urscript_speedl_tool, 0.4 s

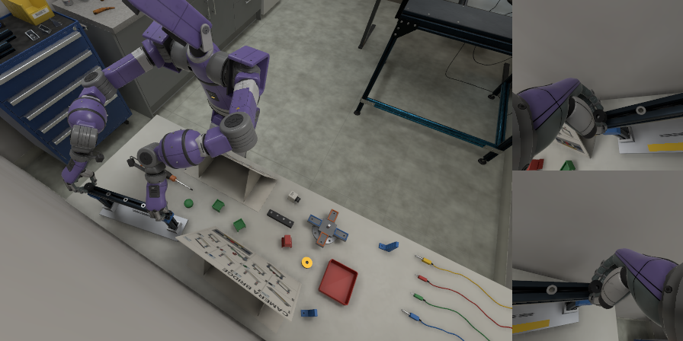R -629 855 447, 0 100 0, -74 0 -67, 23, tips 15 28 124, 24 66 125, 6 66 125, -10 41 58. L -335 855 352, 1 100 0, -2 0 100, 23, tips 16 -28 124, 24 -66 125, 7 -66 125, -10 -41 59. Base. Camera 1063, 1 85 52, 100 -1 0

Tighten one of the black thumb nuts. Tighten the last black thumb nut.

speedl(in_tool([0.001, 0.000, -0.001, 0.00, 0.01, 0.51]), a=5) # right
rq_move(232) # right
set_thumb([0.000, -0.018, 0.008]) # right
set_index([0.000, 0.008, 0.002]) # right
set_middle([0.000, 0.005, 0.003]) # right
set_ring([0.000, 0.002, -0.002]) # right
speedl(in_tool([0.000, 0.000, 0.000, 0.01, 0.00, 0.51]), a=5) # left
rq_move(231) # left
set_thumb([-0.002, 0.012, 0.005]) # left
set_index([0.002, -0.004, 0.003]) # left
set_middle([0.001, -0.008, 0.003]) # left
set_ring([0.000, -0.002, -0.004]) # left
set_base([0.000, 0.000, 0.000])
